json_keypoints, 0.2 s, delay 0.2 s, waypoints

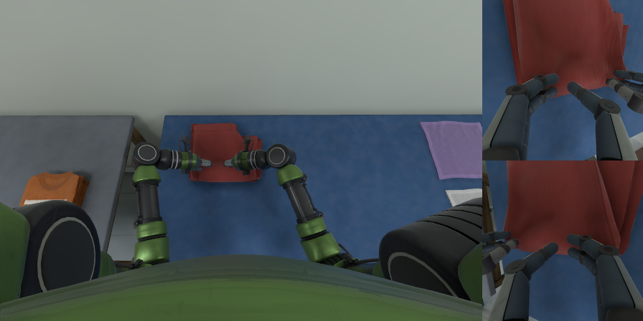R 424 24 895, 25 34 -91, 10 -94 -33, 13, tips 0 -15 145, 12 15 147, -12 15 146. L 423 142 896, 25 -34 -91, -8 -94 33, 13, tips 0 16 146, 12 -14 147, -12 -15 147. Base. Head 0 66. Camera 91 0 1693, 40 0 -91, 0 -100 0
{"right": {"points": [394.7, -17.1, 1003.9, 422.6, 39.3, 900.4, 425.8, 8.4, 889.7], "thumb": [0.0, -15.2, 145.1], "index": [11.5, 14.9, 147.1], "middle": [-11.5, 14.6, 146.5]}, "left": {"points": [393.5, 182.9, 1005.0, 421.8, 126.5, 901.6, 424.6, 157.9, 890.6], "thumb": [0.0, 15.9, 145.6], "index": [11.5, -14.4, 146.6], "middle": [-11.5, -14.9, 146.8]}, "base": [0.0, 0.0, 0.000], "head": [0.001, 1.153]}

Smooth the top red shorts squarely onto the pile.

{"right": {"points": [390.7, -16.9, 983.4, 418.3, 40.1, 880.0, 421.5, 8.5, 869.0], "thumb": [0.0, -15.4, 145.2], "index": [11.5, 14.4, 146.3], "middle": [-11.5, 14.9, 146.2]}, "left": {"points": [390.2, 183.4, 984.0, 418.6, 126.8, 880.7, 421.4, 158.5, 869.6], "thumb": [0.0, 15.8, 145.2], "index": [11.5, -14.9, 146.5], "middle": [-11.5, -14.5, 146.7]}, "base": [-0.3, 0.0, 0.000], "head": [-0.001, 1.154]}
